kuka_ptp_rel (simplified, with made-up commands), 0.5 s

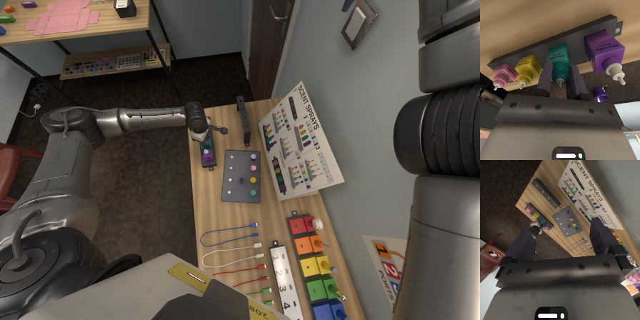R joints 106 -6 -62 41 75 -107 47, 640 44 591, 22 10 -97, 0 -100 -10, 94. L joints 60 56 -85 102 69 -74 -37, 473 315 96, 0 0 -100, -100 -8 0, 27. Torso joints 387. Base. Head 24 69. Camera 211 22 750, 33 15 -93, 40 -91 0

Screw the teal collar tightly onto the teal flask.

R: PTP_REL {A1 -0.07, A2 0.08, A3 0.01, A4 0.20, A5 0.01, A6 -0.04, A7 0.11}
L: PTP_REL {A1 3.83, A2 0.17, A3 -5.41, A4 0.18, A5 1.45, A6 2.74, A7 -55.51}
L: GRIP(0.4)
